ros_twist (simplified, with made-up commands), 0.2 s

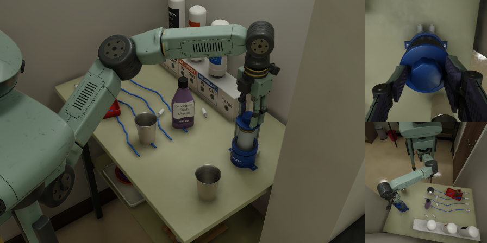R 719 -299 184, 0 0 -100, -34 -94 0, 48. Base. Camera -130 -639 963, 62 41 -67, 56 -83 0

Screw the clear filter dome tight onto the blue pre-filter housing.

twist: {linear: {x: -0.001, y: 0.001, z: 0.004}, angular: {x: 0.01, y: -0.01, z: 0.61}}
gripper: {position: 0.008}
cmd_vel: {linear: {x: 0.000, y: 0.000}, angular: {z: 0.00}}
